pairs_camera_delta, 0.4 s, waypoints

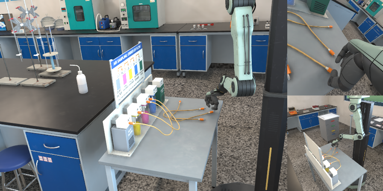R 461 89 1883, 3 93 37, -34 -34 88, 13, tips 22 33 128, 23 79 130, 8 53 89, -13 49 80. Base. Camera 895, -9 -92 -39

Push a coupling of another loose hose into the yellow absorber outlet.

position x=-19 y=-31 z=+4 rotation rx=-5.1 ry=-15.3 rz=-12.3 grip=+1 thumb thumb_x=+0 thumb_y=-1 thumb_z=+0 index index_x=+0 index_y=+0 index_z=+0 middle middle_x=+0 middle_y=+0 middle_z=-1 ring ring_x=+0 ring_y=+0 ring_z=+0
